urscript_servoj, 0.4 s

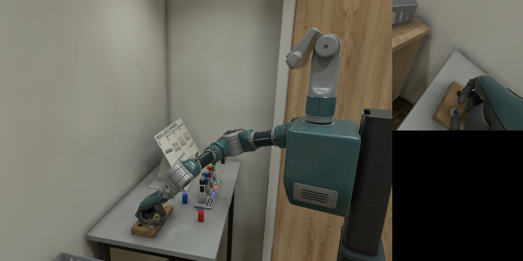R joints 73 13 -94 93 37 -71 75, 547 127 35, 0 0 -100, 97 26 0, 12, tips 17 28 106, 18 67 108, 6 43 74, -10 40 66, -21 39 60. Torso joints 677. Base. Camera 1 799 617, 46 -85 -26, -88 -48 1
servoj([1.2656, 0.2311, -1.6373, 1.6185, 0.6428, -1.2311, 1.3021])
rq_move(222)
set_thumb([0.017, 0.028, 0.106])
set_index([0.018, 0.067, 0.108])
set_middle([0.006, 0.043, 0.074])
set_ring([-0.010, 0.040, 0.066])
set_little([-0.021, 0.039, 0.060])
set_torso([0.677])
set_base([0.000, 0.000, 0.0000])

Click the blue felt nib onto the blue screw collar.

servoj([1.2601, 0.2298, -1.6396, 1.6135, 0.6360, -1.2260, 1.3034])
rq_move(240)
set_thumb([0.017, 0.033, 0.106])
set_index([0.018, 0.062, 0.108])
set_base([0.000, 0.000, -0.0001])
